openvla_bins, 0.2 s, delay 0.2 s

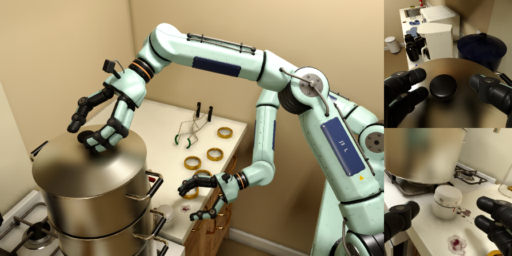R -8 256 1164, -92 37 -13, -36 -68 63, 82, tips 0 -53 177, 15 51 178, -15 52 178. L -238 12 760, -61 76 -22, -71 -41 58, 61, tips 0 43 176, 15 -41 178, -15 -41 178. Camera 951, -1 -81 -58

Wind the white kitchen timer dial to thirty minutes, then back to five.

128 128 128 128 128 128 138 128 128 128 128 128 128 128 128 128 147 109 142 133 123 123 141 128 129 128 128 128 128 128 128 128
